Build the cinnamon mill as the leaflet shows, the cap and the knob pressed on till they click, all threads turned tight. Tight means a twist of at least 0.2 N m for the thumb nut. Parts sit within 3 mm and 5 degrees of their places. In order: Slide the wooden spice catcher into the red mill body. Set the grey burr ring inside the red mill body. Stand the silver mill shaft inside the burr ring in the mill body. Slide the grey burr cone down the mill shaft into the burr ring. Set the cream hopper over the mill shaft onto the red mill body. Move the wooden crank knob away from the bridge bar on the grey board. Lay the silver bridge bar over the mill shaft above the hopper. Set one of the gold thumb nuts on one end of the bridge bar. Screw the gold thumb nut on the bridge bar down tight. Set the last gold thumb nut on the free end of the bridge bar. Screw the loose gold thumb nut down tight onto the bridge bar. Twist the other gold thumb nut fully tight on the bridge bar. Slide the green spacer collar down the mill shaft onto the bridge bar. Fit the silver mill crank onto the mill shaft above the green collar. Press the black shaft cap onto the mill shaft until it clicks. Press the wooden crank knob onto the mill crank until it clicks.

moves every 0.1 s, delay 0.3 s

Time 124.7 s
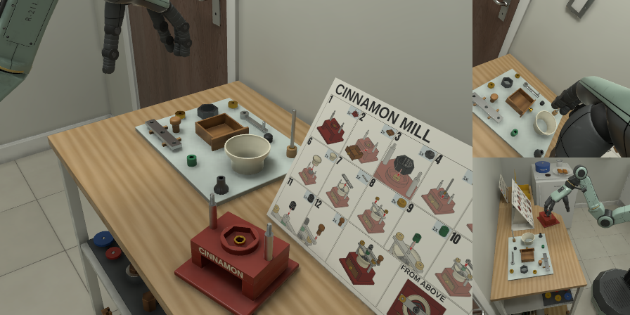C534 R455592470500600500575500566115t519487648i527625649m505626650r484626645e382601441

hold
B504500500
B515500500
B528500500
B540500500
B547500500
B549500500
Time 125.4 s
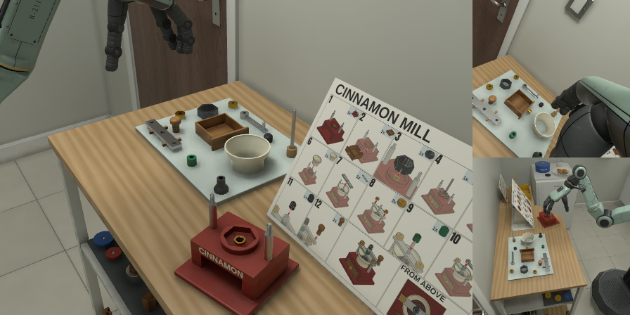C534 R458591472501600500575499566115t519487648i527625649m505626650r484626645e384601443

B546500501
B539500501
B528500500
B515500500
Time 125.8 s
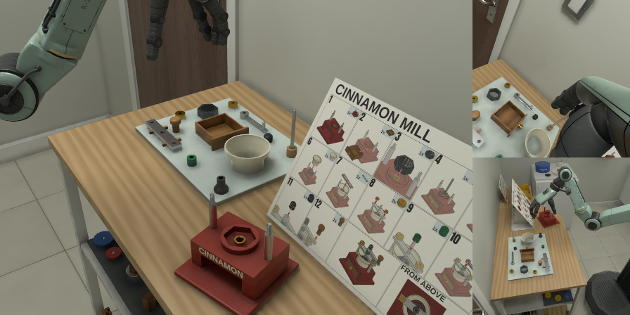C534 R474592487500600500575500566115t519487648i527625649m505626650r484626645e399602456

hold
hold
hold
hold
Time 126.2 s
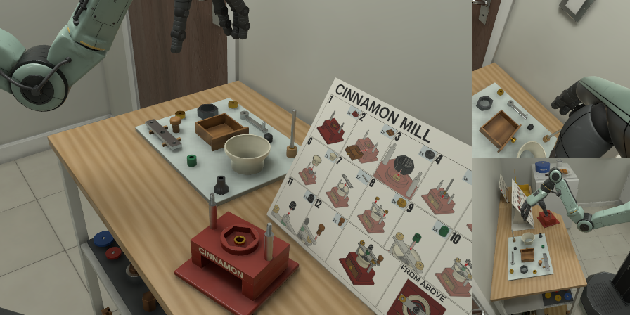C534 R482593495500600500575501566115t519487648i527625649m505626650r484626645e409601465

hold
hold
hold
hold
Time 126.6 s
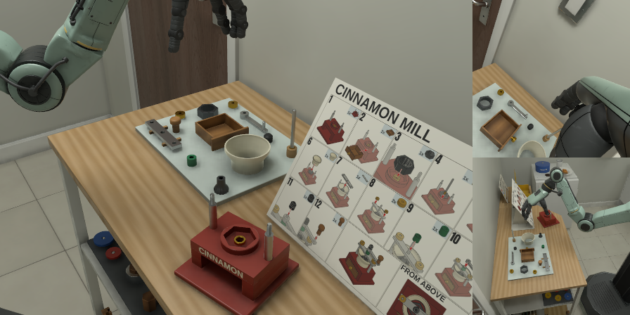C534 R482592494500600500575500566115t519487648i527625649m505626650r484626645e408601465

hold
hold
hold
Ri501500500m501500500r500488501
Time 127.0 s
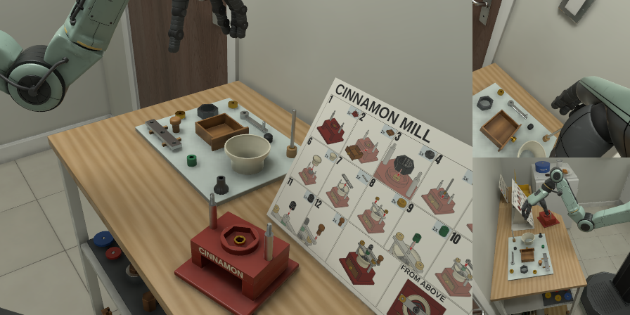C534 R481592494500600500575500566115t519487648i527625649m505626650r484626645e408601465

Ri502500500m502500500r500451492
Ri503500500m502500500r502431465
Rm502500500r503443438
Rr504475447
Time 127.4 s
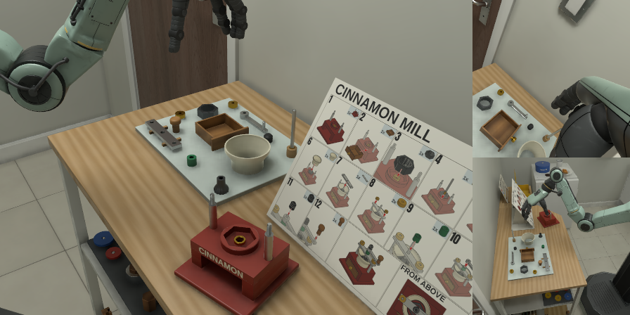C534 R481592494500600500575500566115t519487648i528625649m505626650r484623646e408601465

hold
Rr500500492
Ri500499500
R501505503t500504501i500494501m500496500
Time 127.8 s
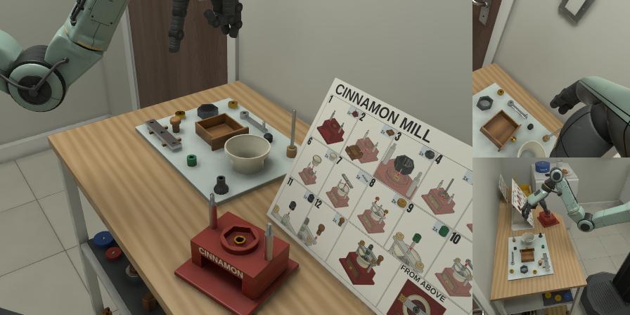C534 R482592494500600500575500566115t519487647i530625649m508626650r487548584e408601465

R502513506500501500500t500505501i500493501m500495500
R505525512500502500500i500494500m500495500
R508536518500503500500t500505500m500495500
R508543521500504500500t500506501i500499500m500498500
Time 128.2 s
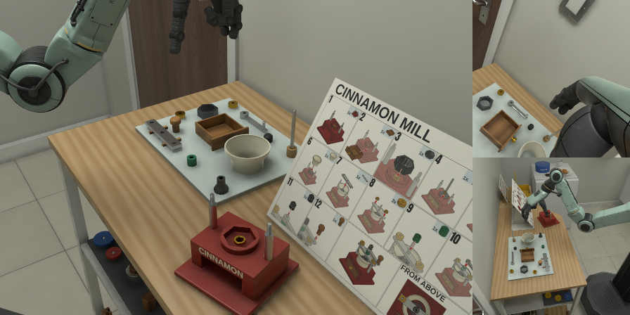C534 R482594495500600500575500566113t520489648i530620650m508623650r487548580e408602465

R508545522500504499500t500519502i500493501m500492500r500501497
R509546522500504499500t500502500i500499500m500499500r500501500
R509547522500504499500t500495499i500502500r500500501
R509546522500504499500m500502500
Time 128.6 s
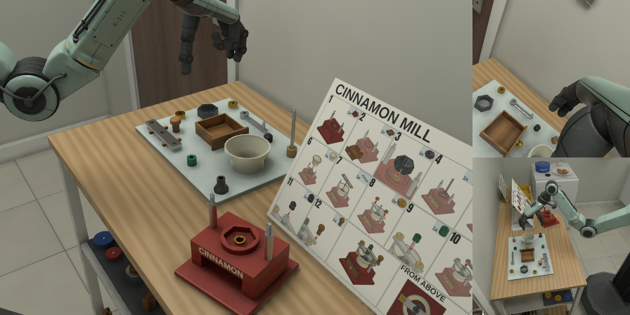C534 R485608501499600500578501563103t520495649i530616650m508618650r487548580e402609469

R509544521500504499500
R507535517500503499500
R504525512500502499500
R503513507
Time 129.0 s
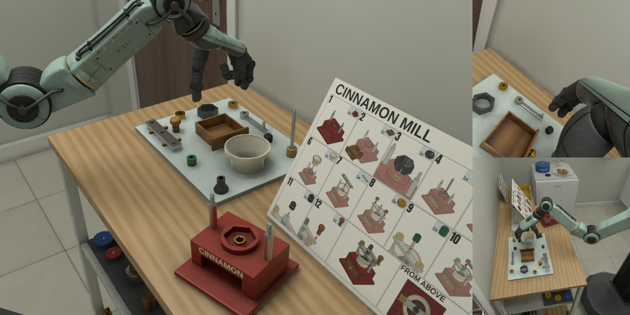C534 R489631512499600500582501558101t519496649i530616650m508617650r487548580e395615474

hold
hold
R500501500
R500506500
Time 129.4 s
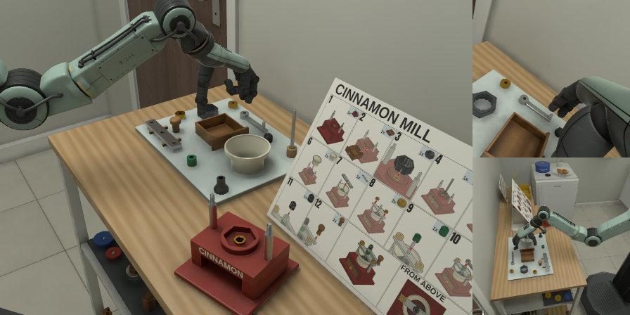C534 R491640517500600500583500556102t519496649i530616650m508617650r487548580e393618476

R499513500
R499522500
R498529500
R499530500
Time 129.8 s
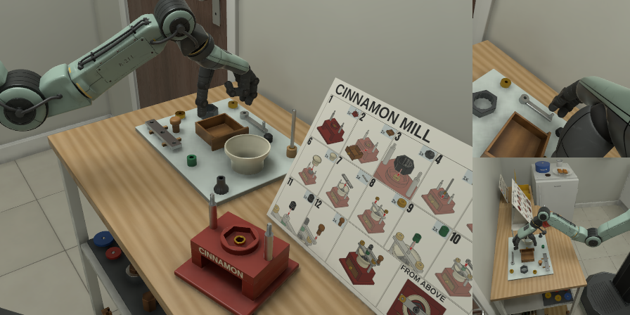C534 R491642517500600500583500556102t519496649i530616650m508617650r487548580e392618476

R500528500
R500520500
R499513500
R499507500
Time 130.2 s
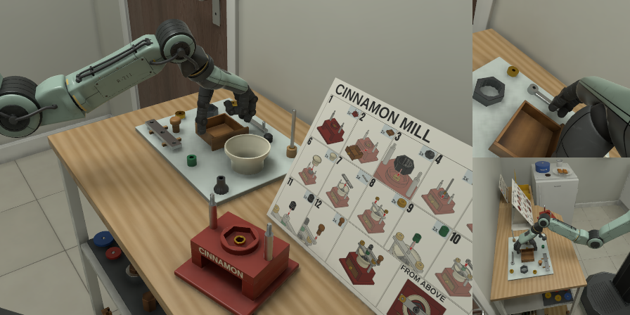C534 R490653517500600500583500556102t519496649i530616650m508617650r487548580e389621475

hold
hold
hold
Rt500503500i500498500m500497500
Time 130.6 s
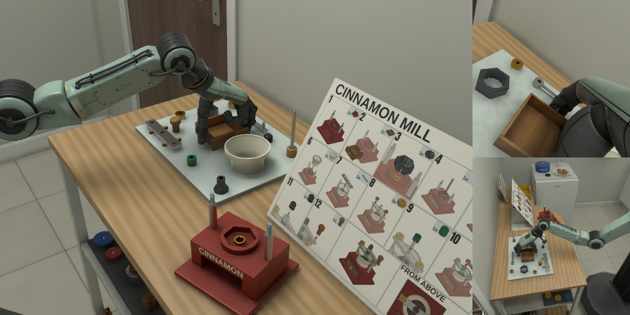C534 R490660517500600500583500556102t519496649i530616650m508617650r487548580e387623475

Rt500505500i500496500m500495500
Rm500495500
Rt500504500i500497500m500495500
Rt500504500i500497500m500495500
Rt500504500i500497500m500495500
Rt500504500i500497500m500495500
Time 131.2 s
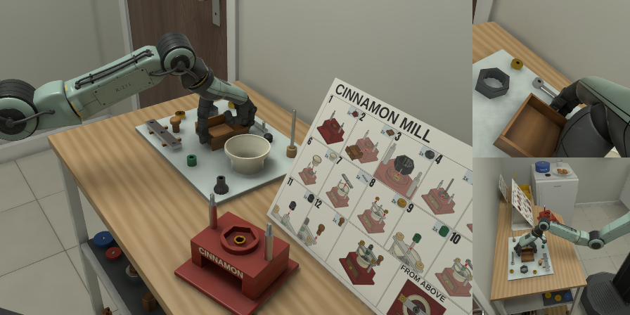C534 R490660517500600500583500556092t520501649i530612650m508612650r487548580e387623475

Rt500499500i501497500m501500500
Ri501496500m500501500
hold
Rt500506500i499500500m500497500
Rt500515500i499497500m500493499r500500497
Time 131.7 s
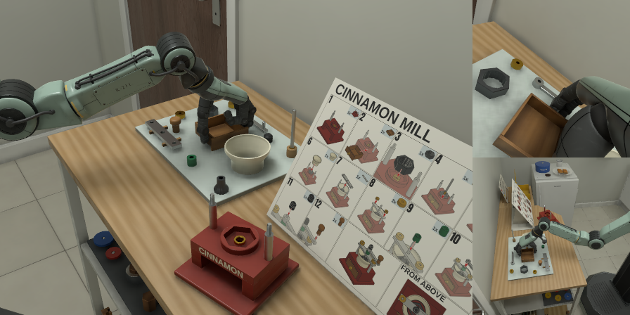C534 R490660517500600500583500556086t520503649i530608650m508608650r487548580e387623475

Rt501522500i499492500m500490499r500500496
Rt501521500i499490500m500489499
R500495500t501522499i499489500m500488499r500500497
R500487500r500500497
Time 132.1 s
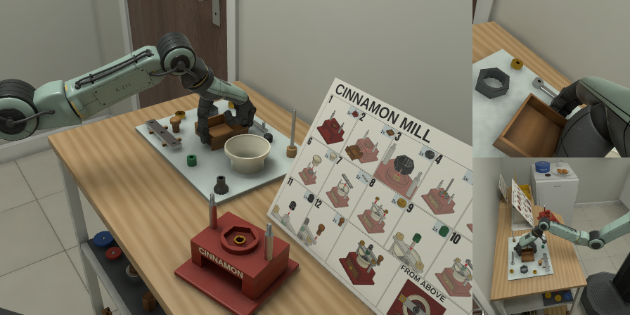C534 R490660517500600500583500556084t520504649i531608650m508607650r487548579e387623475

R496477497500503500500r500500497
R486470493500507500500r500501497
R476467489500510500500r500501497
R470466486500513501500
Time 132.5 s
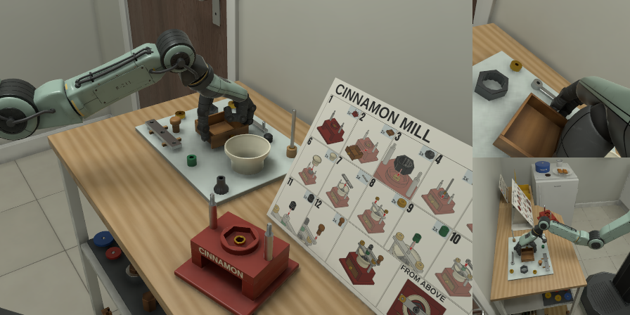C534 R490657517500600500583500556082t520505649i530607650m508607650r487548574e387622475

R466467484500515501500r500501497
R466468482500516501500
R467470478500516501500
R469473472499515500500i500489500r499502499
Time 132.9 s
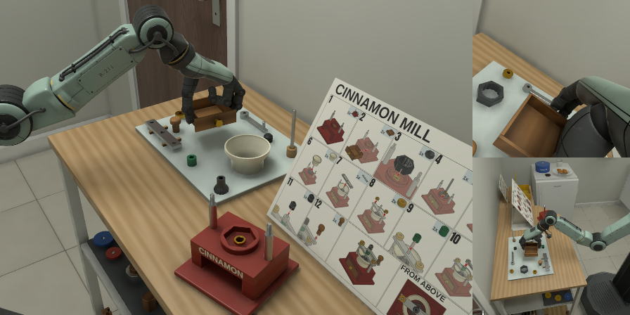C534 R481643512501600500591499542082t520505649i530607650m508607650r487549571e382626474

R473478465499515500500
R479484458500514500500
R485490453500512499500
R490495450499510499500
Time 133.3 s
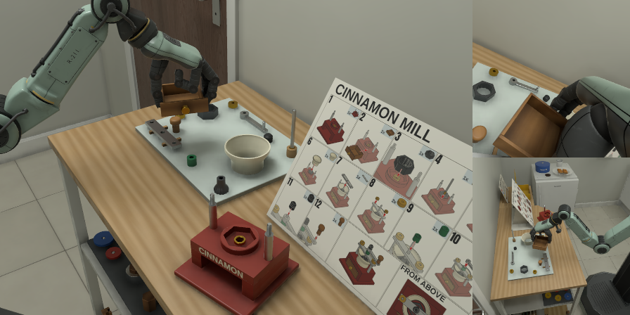C534 R467630502502600500598498519082t520505649i531607650m508607650r486551568e376631473

R493499449499510498500
R494500449499510498500
R494500449499509498500
R494500450499509498500
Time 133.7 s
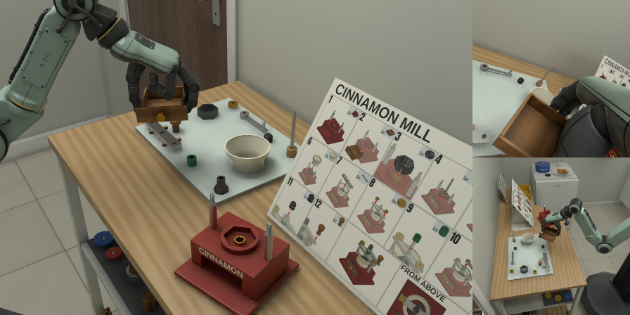C534 R460625482504600501600496501082t520505649i531607650m508607650r486552568e372634467

R495500450499509498500
R495501450500509498500
R497502450500510498500
R500504450499511498500
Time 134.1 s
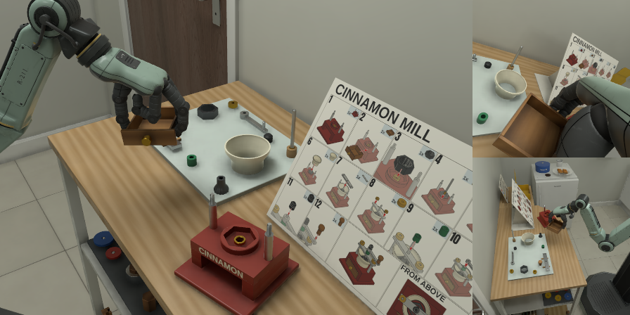C534 R458625462508600500599492488082t520505649i531607650m508607650r486552568e368636458

R504507451499511499500
R508509452500511500500
R513511453501512501500
R517513454501513502500
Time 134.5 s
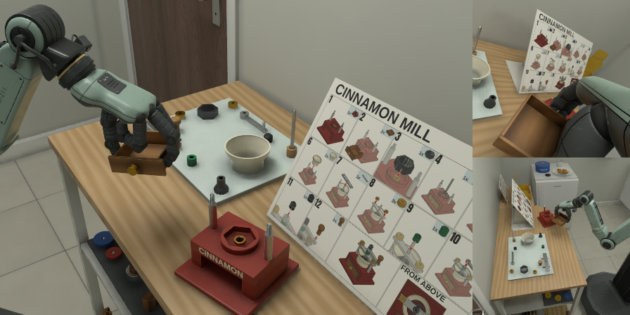C534 R457626437511599498595489471082t520505649i531607650m508607650r486552568e365637451

R519515456500513503500
R522517458500512503500
R523518459501513503500
R523518459501513503500
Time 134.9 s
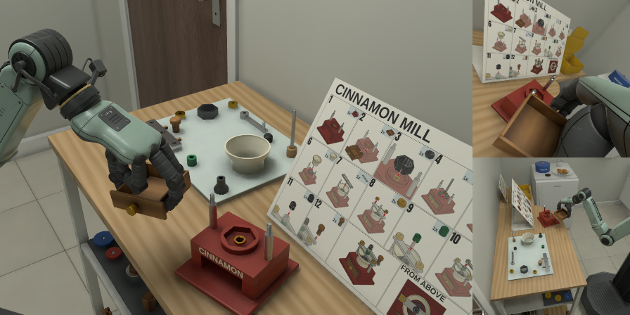C534 R462631415509600499588492454082t520505649i531607650m508607650r486552568e368635444

R522519462500512502500
R520523467500511502500
R514526477500507502500
R507528489500503500500
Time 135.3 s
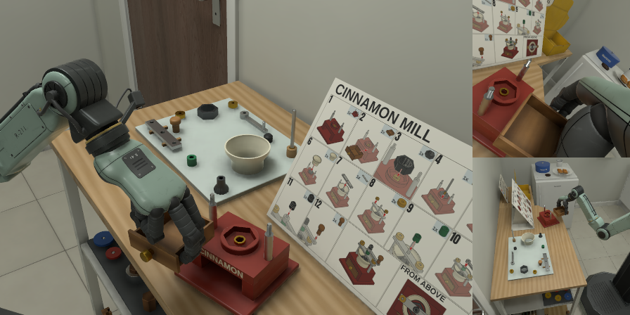C534 R472639396503600500578498438082t520505649i531607650m508607650r486552568e377629438

R502527498
R500523502
R500515502
R501506501
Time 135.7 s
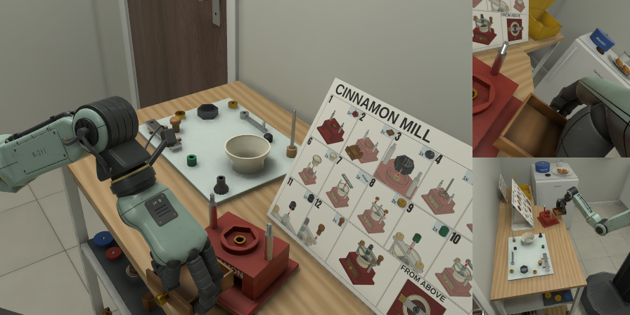C534 R478650385499600501571501429082t520505649i531607650m508607650r486552568e381626434

hold
hold
hold
R500500501500501500500
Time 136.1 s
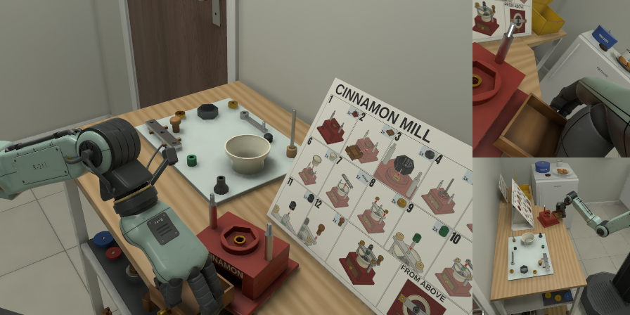C534 R478657386500600500571500429082t520505649i531607650m508607650r486552568e378627435

R501502503499501501500
R502503504
R502503504
R501503504
R501504504500500501500
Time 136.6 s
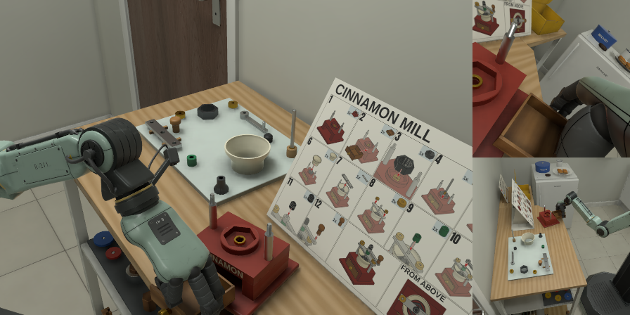C534 R478658386500600500570500429082t520505649i531607650m508607650r486552568e379627436

R502503504
R503501504
R503500504
R503500504
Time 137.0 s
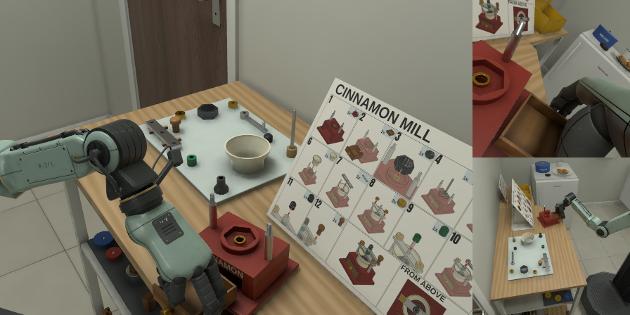C534 R479659388499600499570500429082t520505649i531607650m508607650r486552568e379627437

R501500503
R499500503
R498500503500499500500
R498499503
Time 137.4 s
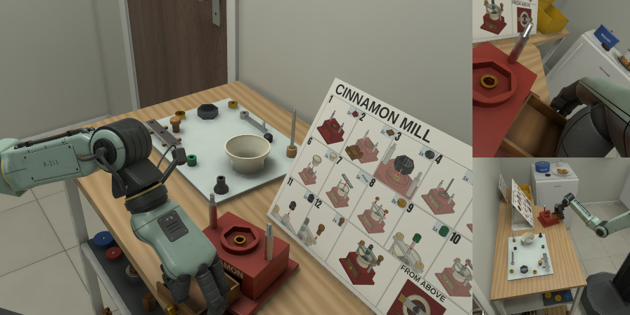C534 R481660390498600499570501429082t520505649i531607650m508607650r486552568e380627437

R499499502500498500500
R502500502500496500500
R505500502500494500500
R505500502500494500500
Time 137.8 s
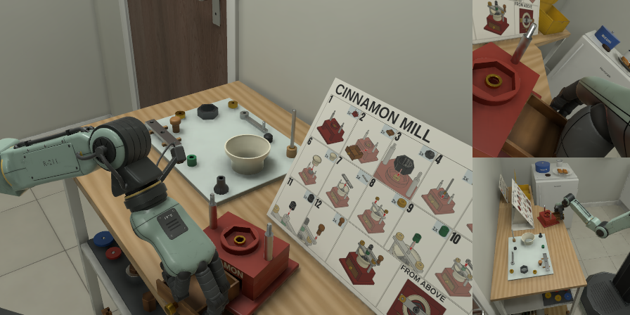C534 R480660391499600499571500429082t520505649i531607650m508607650r486552568e379628438

R505500502500495500500
R505500503
R504499503
R504499503
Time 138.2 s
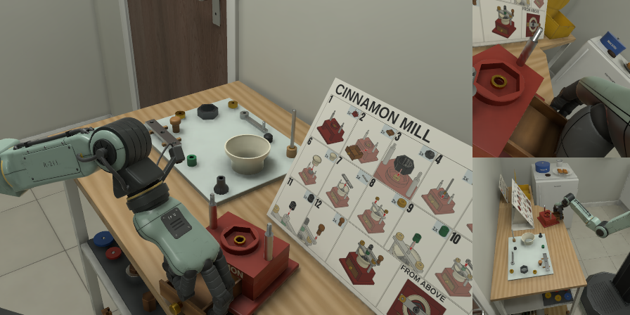C534 R482660391499600499575500434082t521506649i531607650m508607650r486552568e379627437

R504499503
R504500504
R504500505
R504500505
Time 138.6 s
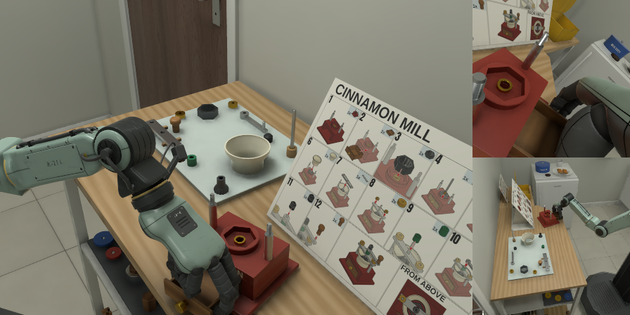C534 R483660392499600499577500436082t521505649i531607650m508607650r486552568e381626437

R503499504
R503499504
R504499504
R504500504
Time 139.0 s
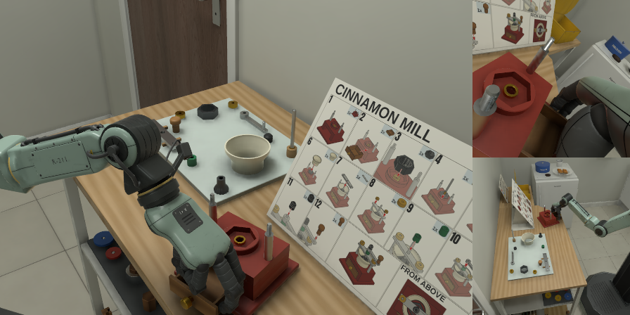C534 R486660395499600499577500436082t521505649i531607650m508607650r486552568e382626438

R503500503
hold
R500499501
hold
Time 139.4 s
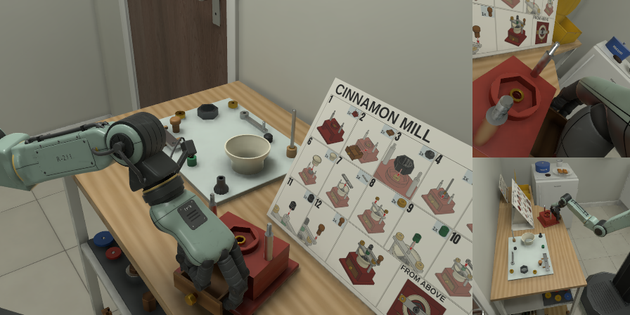C534 R487660396499600499577500436082t520505649i531607650m508607650r486552568e383625439

hold
Rt500511500i499494500m500494499
Rt500499500i500499500m500499500
Ri500501500m500501500
hold
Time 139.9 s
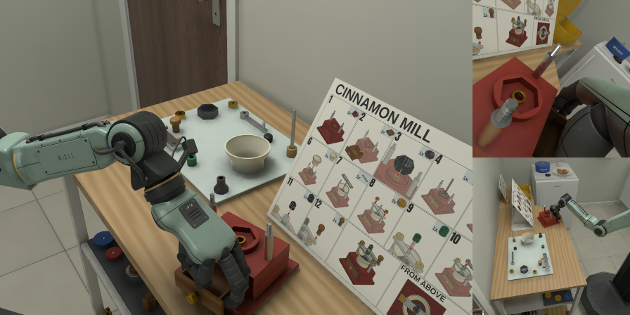C534 R487660397499600499577500436083t520504649i531607650m508607650r486552568e383625439

Rt500501500i500502500m500501500
Rt500499500m500501500
Rt500496500i500505500m500505500r500500501
Rt500492500i500507500m500508500r500498505
Rt500495500i500505500m500506500r500499506
Rt499498500r500499506
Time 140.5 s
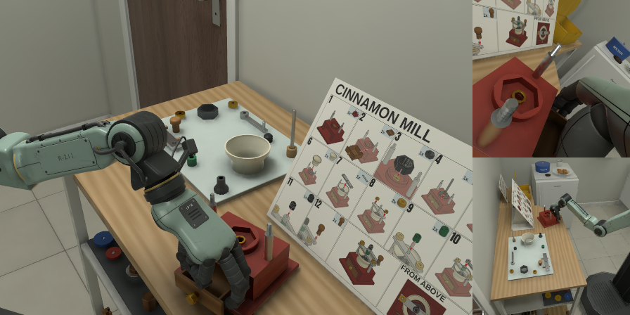C534 R487660397499600499577500436087t520503648i531609650m508609650r486552568e383625439

Rr501499506
Rr501498505
Rr500498504
Rr500499502
